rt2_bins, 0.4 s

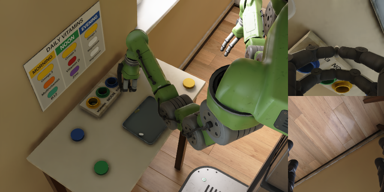R 269 -550 -8, 0 0 -100, 57 82 0, 126, tips 18 -74 147, 18 74 147, -18 74 147, -18 -74 147. L 555 -16 53, 15 19 -97, -75 66 1, 3, tips 18 10 131, 18 -9 131, -18 -6 129, -18 6 129. Base. Camera 17 667 1144, 33 -50 -80, -84 -54 0

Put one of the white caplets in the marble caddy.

0 128 128 128 128 128 128 0 128 128 128 128 128 128 128 128 128 128 128 128 184 129 122 128 129 113 255 128 128 128 128 128 128 128 128 128 128 128 128 128 128 128
